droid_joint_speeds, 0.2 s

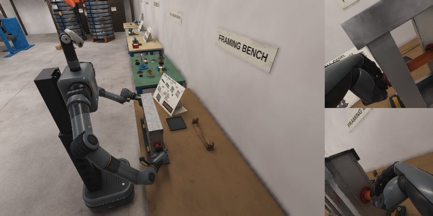R joints 6 78 -60 77 24 61 102, 453 -381 166, 5 94 -34, 99 1 16, 24, tips 17 25 123, 25 66 125, 6 66 124, -14 43 56. L joints -12 39 -37 121 -22 -39 64, 483 137 156, 36 -20 -91, -92 6 -38, 30, tips 17 -22 123, 25 -68 125, 6 -68 125, -14 -60 121. Torso joints 739. Base. Camera 309 -1075 984, 20 79 -57, 96 -27 -3

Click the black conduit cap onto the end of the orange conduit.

[0.01, -0.04, 0.00, 0.02, -0.01, -0.06, -0.03, 0.90, 0.000, 0.000, 0.000, 0.000, 0.000, 0.000, 0.000, 0.000, 0.000, 0.000, 0.000, 0.000, 0.01, 0.00, 0.00, 0.00, 0.00, 0.00, 0.00, 0.84, 0.000, 0.000, 0.000, 0.000, 0.000, 0.000, 0.000, 0.000, 0.000, 0.000, 0.000, 0.000, 0.000, 0.000, 0.000, 0.00]
